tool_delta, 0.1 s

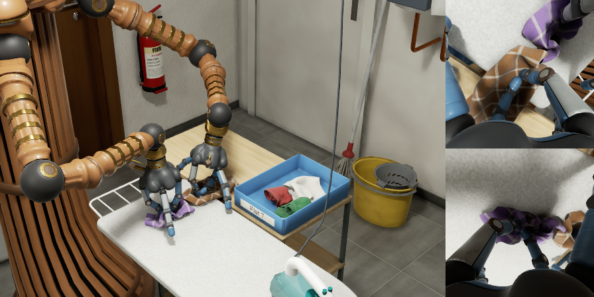R -213 1219 1638, 8 100 2, 97 -8 22, 0, tips 0 -9 179, 146 0 157, 0 11 179, -146 0 157. L -102 1228 1749, -26 94 -22, -71 -34 -62, 1, tips 0 13 179, 139 0 161, 0 -7 176, -140 0 160. Base. Camera 2124, -1 52 86, 100 2 0

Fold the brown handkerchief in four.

R495493494499500500499t500502499i500500500m500495498r500500500 L500500502500500500505t500500500i501500499m500495503r499499499 B500500500
